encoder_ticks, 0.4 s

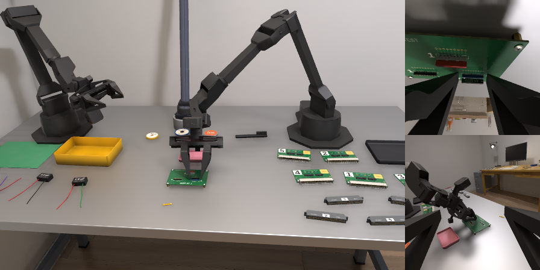R joints 59 -23 160 -1 -43 -174, 233 -173 193, 50 86 -7, 86 -50 -10, 66. L joints 68 27 103 122 -49 -71, 357 83 25, 69 2 -72, -2 100 1, 29. Camera 1103 215 526, -88 -13 -45, -12 99 -5
2724,1783,3873,2037,1558,72,66,2823,2361,3216,3433,1485,1235,29

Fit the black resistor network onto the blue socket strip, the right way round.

2724,1783,3873,2037,1558,72,66,2823,2361,3216,3420,1480,1242,29
